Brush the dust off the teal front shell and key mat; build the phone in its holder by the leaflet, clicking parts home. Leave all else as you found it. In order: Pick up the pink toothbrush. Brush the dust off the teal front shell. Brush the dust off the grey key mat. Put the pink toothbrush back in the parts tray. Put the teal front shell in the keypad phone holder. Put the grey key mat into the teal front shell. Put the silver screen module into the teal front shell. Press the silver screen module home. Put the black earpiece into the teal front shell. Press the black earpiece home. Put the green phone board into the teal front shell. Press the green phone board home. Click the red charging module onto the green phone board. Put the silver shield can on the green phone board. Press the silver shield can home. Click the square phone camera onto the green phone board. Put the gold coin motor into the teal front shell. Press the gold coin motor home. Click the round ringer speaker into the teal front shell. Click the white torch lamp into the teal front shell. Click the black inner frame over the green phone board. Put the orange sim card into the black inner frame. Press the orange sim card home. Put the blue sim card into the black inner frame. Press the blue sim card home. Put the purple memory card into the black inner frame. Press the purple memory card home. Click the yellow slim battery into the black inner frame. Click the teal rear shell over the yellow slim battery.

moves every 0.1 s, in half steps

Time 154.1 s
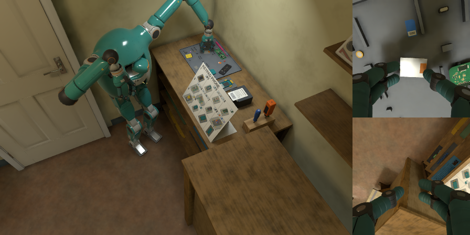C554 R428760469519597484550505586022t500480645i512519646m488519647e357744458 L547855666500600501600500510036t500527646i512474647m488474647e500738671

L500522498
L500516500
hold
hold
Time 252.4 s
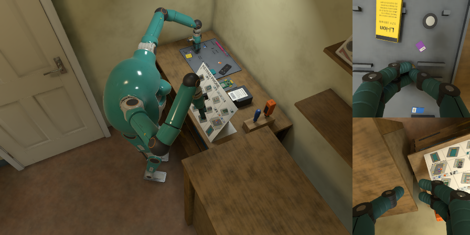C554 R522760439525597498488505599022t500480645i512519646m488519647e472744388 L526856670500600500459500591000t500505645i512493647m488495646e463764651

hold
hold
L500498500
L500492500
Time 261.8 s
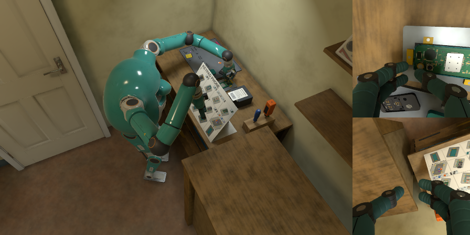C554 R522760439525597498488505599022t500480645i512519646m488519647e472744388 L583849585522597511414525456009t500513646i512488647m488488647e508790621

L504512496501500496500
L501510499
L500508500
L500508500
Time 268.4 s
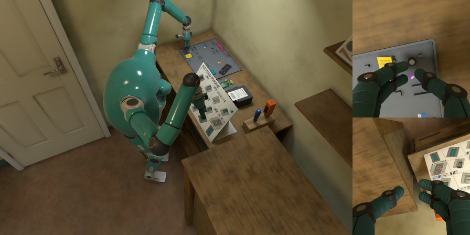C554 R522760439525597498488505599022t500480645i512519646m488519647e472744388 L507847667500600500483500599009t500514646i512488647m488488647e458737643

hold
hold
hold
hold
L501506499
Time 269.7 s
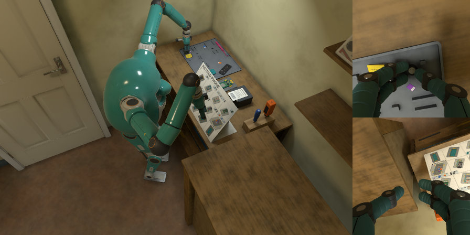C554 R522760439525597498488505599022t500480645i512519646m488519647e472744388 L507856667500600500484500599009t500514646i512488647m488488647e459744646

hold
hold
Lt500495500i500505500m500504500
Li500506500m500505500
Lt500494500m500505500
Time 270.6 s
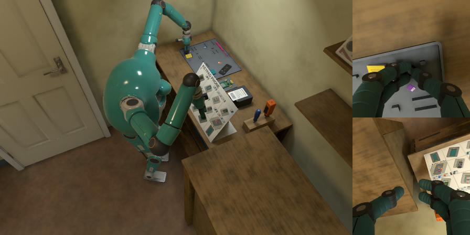C554 R522760439525597498488505599022t500480645i512519646m488519647e472744388 L507856667500600500484500599000t500508646i512492647m488492647e459744646

Lt500498498m500502498
Lm500502499
L500496500
L500490500
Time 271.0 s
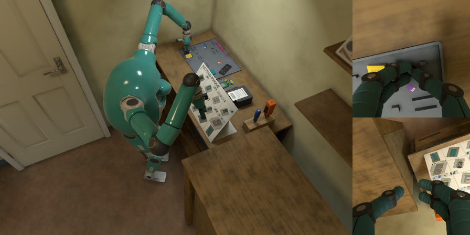C554 R522760439525597498488505599022t500480645i512519646m488519647e472744388 L506856667500600500484500599000t500509645i512492647m488492646e459744646

L500486500
L500482500
L500480500
L500482500t500497499
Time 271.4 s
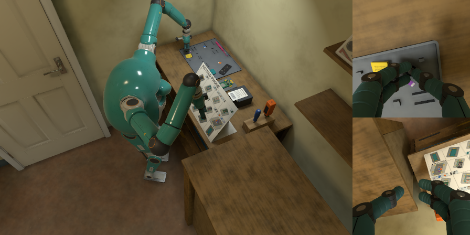C554 R522760439525597498488505599022t500480645i512519646m488519647e472744388 L507853667500600500484500599000t500509645i512492647m488492647e459741645

L500486500i500503499
L500490500
hold
Lt500496499m500503499
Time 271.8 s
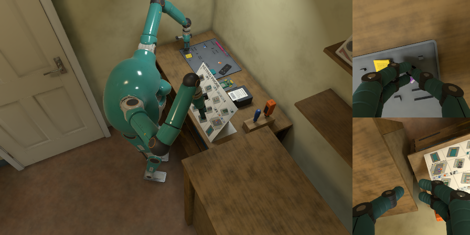C554 R522760439525597498488505599022t500480645i512519646m488519647e472744388 L507850667500600500484500599000t500509645i512492647m488492647e459739644

hold
hold
L511480486t500496498
L527462467
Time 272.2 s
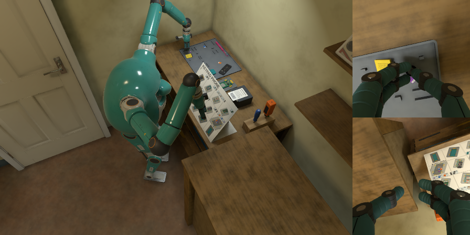C554 R522760439525597498488505599022t500480645i512519646m488519647e472744388 L507849666500600500484500599000t500509646i512492647m488492647e459738644

L552464439500498500500e500494497
L572482411
L583496400
L583502400497498500500
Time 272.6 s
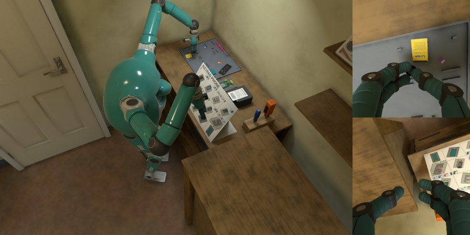C554 R522760439525597498488505599022t500480645i512519646m488519647e472744388 L521844648499600500484500599000t500509645i512492647m488492647e460743645

L585502398
L583502400500498497500e542638523
Re500500500 L585502398501498499500e566626499
L585502398500498500500
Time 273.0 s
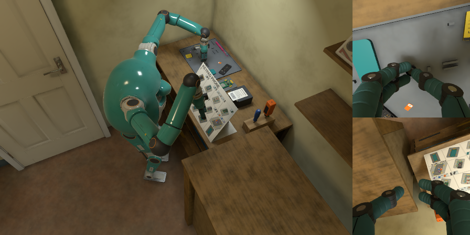C554 R522761439525597498488505599022t500480645i512519646m488519647e472745388 L539845627500600499482501598000t500509645i512492647m488492647e470771650

L588494398500498497500
L579508398
L582500398
L582500398501498499500
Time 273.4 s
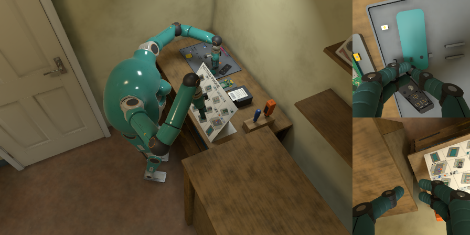C554 R522760439525597498488505599022t500480645i512519646m488519647e472744388 L558843605500600499480501598000t500509645i512492647m488492647e490788639

L582502398
L581502402499498499500
L571508412
L557518429
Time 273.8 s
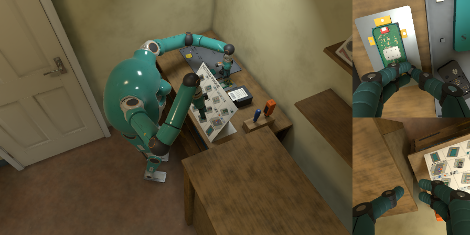C554 R522760439525597498488505599022t500480645i512519646m488519647e472744388 L575844583500600498479502598000t500509645i512492647m488492647e509793620

L537526455501500499500
L518528479
L507518493
L501506499
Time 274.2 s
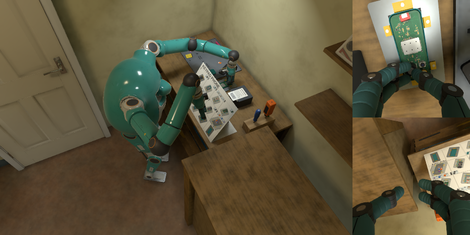C554 R522760439525597498488505599022t500480645i512519646m488519647e472744388 L580849577500600499479501598000t500509645i512492647m488492647e513795612

hold
hold
L500502500
L500506500
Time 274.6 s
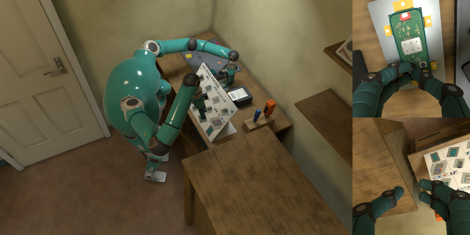C554 R522760439525597498488505599022t500480645i512519646m488519647e472744388 L580850577501600499479501598000t500509645i512492647m488492647e513795612

L500510500
L500512500
L500510500
L500506500500500497500
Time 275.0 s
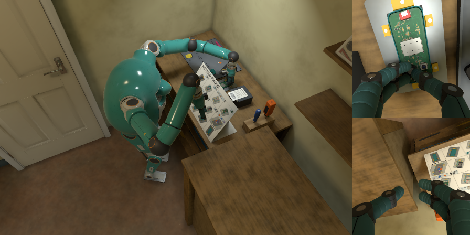C554 R522760439525597498488505599022t500480645i512519646m488519647e472744388 L580852577501600499479501598000t500509645i512492647m488492647e513796612

L500504500
L499504501500500500500
L500504500
hold
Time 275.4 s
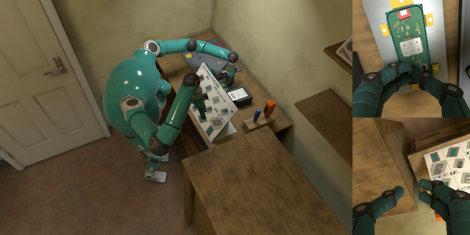C554 R522760439525597498488505599022t500480645i512519646m488519647e472744388 L580853577501600499479501598000t500509645i512492647m488492647e513797612

L500504500
L500508500
L500512500
L499514501
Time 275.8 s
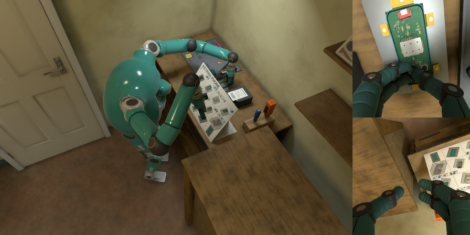C554 R521760439525597498488505599022t500480645i512519646m488519647e472744388 L580853577502600499479501598000t500509645i512492647m488492647e513797612

L499514501
L499514501
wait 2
L499508499
L499502499
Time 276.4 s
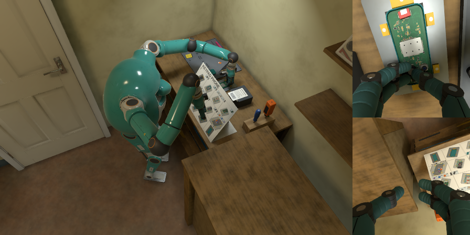C554 R522760439525597498488505599022t500480645i512519646m488519647e472744388 L580853577502600499479501598000t500509645i512492646m488492647e513797612

L499500501
L499496501
Lt500498499i500502499m500501499
L499498499t500502500i500499499m500499499
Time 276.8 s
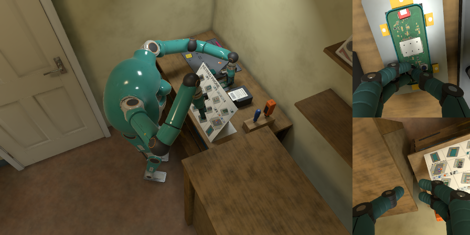C554 R522760439525597498488505599022t500480645i512519646m488519647e472744388 L580853577501600499479501598000t500509645i512492647m488491647e513797612

Lt500504501i500497500m500497500
Lt500505500i500496500m500497500
Lt500503500
L500498500
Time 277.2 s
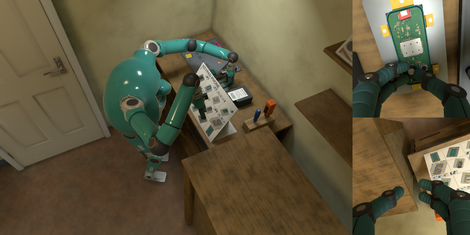C554 R522760439525597498488505599022t500480645i512519646m488519647e472744388 L580853577502600499479501598007t500513645i512489646m488489647e513797612

L501488501
L507478501
L521478504
L535486507
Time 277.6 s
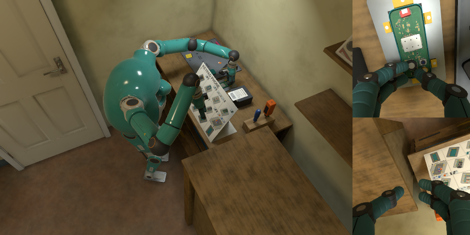C554 R522760439525597498488505599022t500480645i512519646m488519647e472744388 L582849577502600499479501598008t500513645i512488647m488488647e514795611

L534492508
L523496506
L511498503
hold
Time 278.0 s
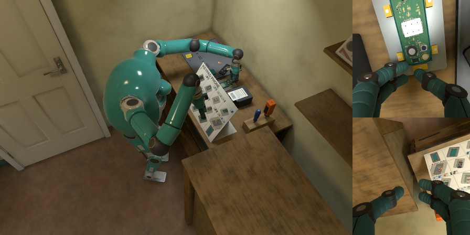C554 R522760439525597498488505599022t500480645i512519646m488519647e472744388 L587848579501600499479501598008t500513645i512488647m488488647e517793607

hold
hold
L497494500
L492486503500504500500
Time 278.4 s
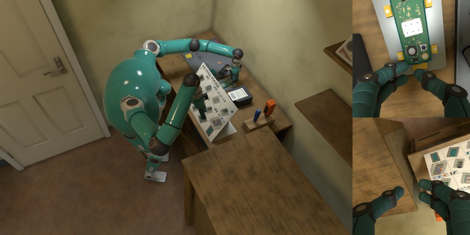C554 R522760439525597498488505599022t500480645i512519646m488519647e472744388 L587847578501600499479501598008t500513645i512488647m488488647e517792607

L480482506500526500500
L467486507500552500500
L460492508500570500500
L459496510501576501500
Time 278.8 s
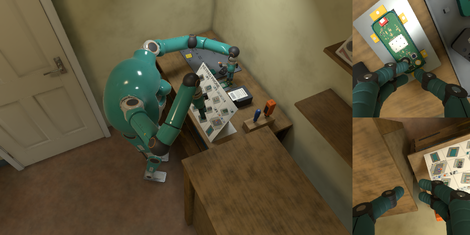C554 R522760439525597498488505599022t500480645i512519646m488519647e472744388 L580844580502600499520500598008t500513645i512488647m488488647e513791614

L462496510501576501500
L460498508499576501500
L460498508499576501500
L460500508500576503500
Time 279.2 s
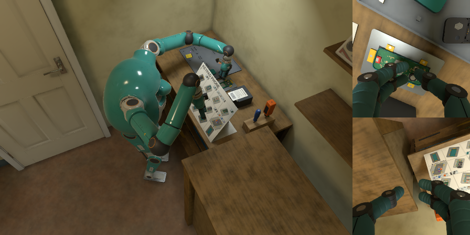C554 R522760439525597498488505599022t500480645i512519646m488519647e472744388 L571843582501600499571500571008t500513645i512488647m488488647e508790622

L460500508501578501500
L459500510500578500500
L460500508499576501500
L460500508499576501500
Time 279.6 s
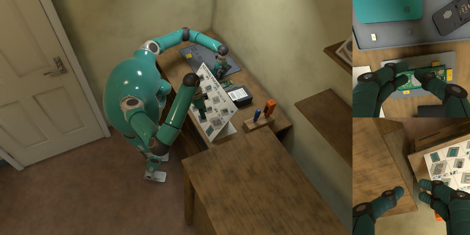C554 R522760439525597498488505599022t500480645i512519646m488519647e472744388 L562843584501600499598499520008t500513645i512488647m488488647e503788629

L462500510499576501500
L462500510501576501500
L460502508501578501500
L459502510499578501500
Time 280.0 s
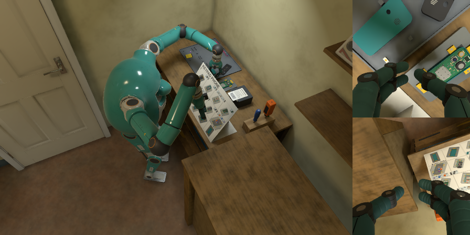C554 R522760439525597498488505599022t500480645i512519646m488519647e472744388 L554844586500600500593500462008t500513645i512488647m488488647e497785634

L459502510499576501500
L460502508499576501500
L460506508499576501500
L463508508500572500500
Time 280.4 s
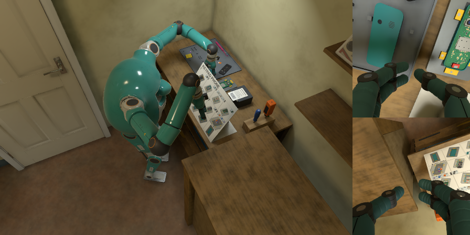C554 R522760439525597498488505599022t500480645i512519646m488519647e472744388 L545845588500600500557500418008t500513645i512488647m488488647e491782639

L469512508500548500500
L476514507500520500500
L486514503
L494512500
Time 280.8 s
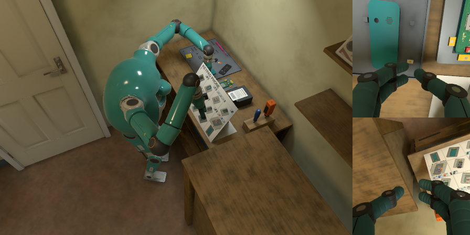C554 R522760439525597498488505599022t500480645i512519646m488519647e472744388 L541847589500600500544500410008t500513645i512488647m488488647e487781642

hold
L500502500
hold
hold
L499506501
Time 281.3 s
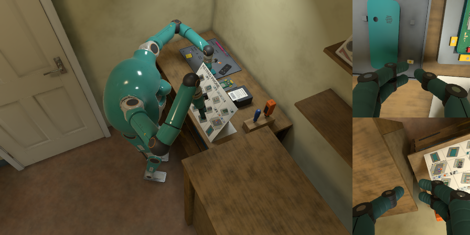C554 R522760439525597498488505599022t500480645i512519646m488519647e472744388 L540848589500600500544500410008t500513645i512488647m488488647e487781642

L499512501
L496520501
L496524501
L497524503
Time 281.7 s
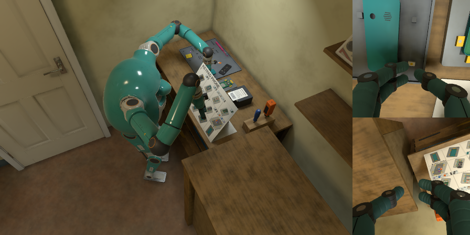C554 R522760439525597498488505599022t500480645i512519646m488519647e472744388 L540853590500600500544500410008t500513645i512488647m488488647e487783642

L499522501
L499518501
L500512500
L500506500
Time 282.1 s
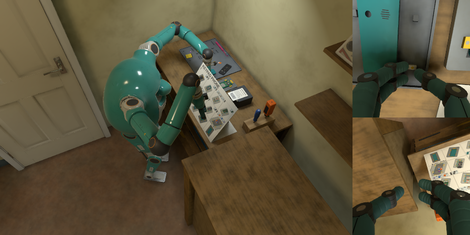C554 R522760439525597498488505599022t500480645i512519646m488519647e472744388 L540856590500600500544500410008t500513645i512488647m488488647e487785641

hold
hold
Lt500497500i500504500m500504500
Lt500496500i500505500m500505500
Lt500496500i500505500m500505500
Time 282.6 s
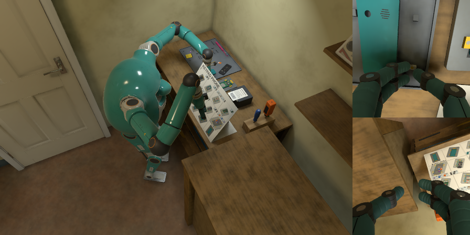C554 R522760439525597498488505599022t500480645i512519646m488519647e472744388 L540856590500600500544500410002t500511645i512491647m488491647e487785641

Lt500496500i500505500m500505500
Lt500495500i500500499m500504500
Lt500499499i500502499m500501499
Lt500497498i500504498m500502498
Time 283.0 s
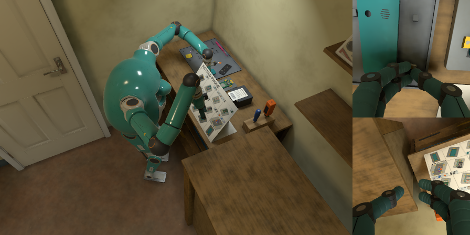C554 R522760439525597498488505599022t500480645i512519646m488519647e472744388 L540856590500600500544500410000t500508645i512492647m488495646e487785641

L500502500t500495497i500507498m500504498
Lt500494498i500507498
Lt500494498i500507498m500504499
hold
L500498500m500503499
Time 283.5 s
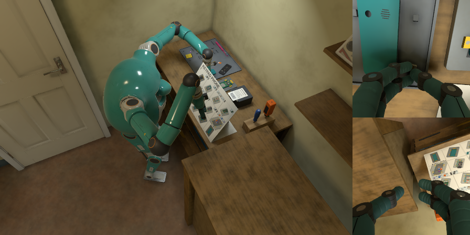C554 R522760439525597498488505599022t500480645i512519646m488519647e472744388 L540856590500600500544500410000t500507645i512493647m488497645e487785641

L500492500
L500486500
L500482500
L500480500
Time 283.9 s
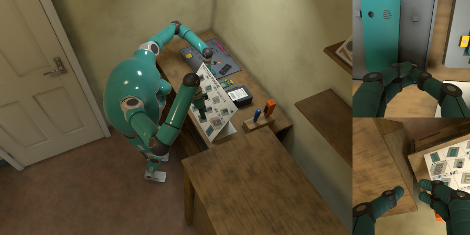C554 R522760439525597498488505599022t500480645i512519646m488519647e472744388 L539853590500600500544500410000t500507645i512493647m488497645e487783642

L503482500
L503486500
L500490500
hold
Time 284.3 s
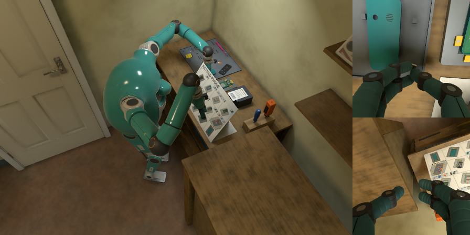C554 R522760439525597498488505599022t500480645i512519646m488519647e472744388 L540850590500600500544500410000t500507645i512493647m488497645e487782642

hold
hold
L503494500
L507486499501496501500
L518484496501474501500
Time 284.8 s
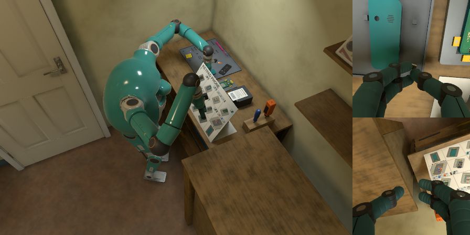C554 R522760439525597498488505599022t500480645i512519646m488519647e472744388 L540848590500600500545500411000t500507645i512493647m488497645e487781642

L530486493500448500500
L535488493500432500500
L535492493500424500500
L535496493501422499500
